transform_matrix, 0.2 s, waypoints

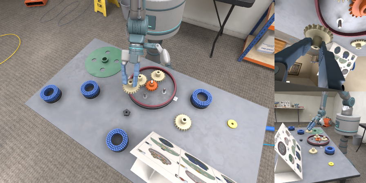R 584 196 140, 62 25 -75, -38 93 0, 26. Base. Camera 871 437 694, -41 -31 -86, -54 84 -5
matrix: -0.691 -0.376 0.617 0.584 -0.281 0.926 0.250 0.196 -0.666 -0.001 -0.746 0.140; gripper: 0.026
base: 0.000 0.000 0.000

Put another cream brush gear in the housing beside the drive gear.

matrix: -0.670 -0.440 0.598 0.537 -0.330 0.898 0.292 0.218 -0.665 -0.002 -0.747 0.134; gripper: 0.000
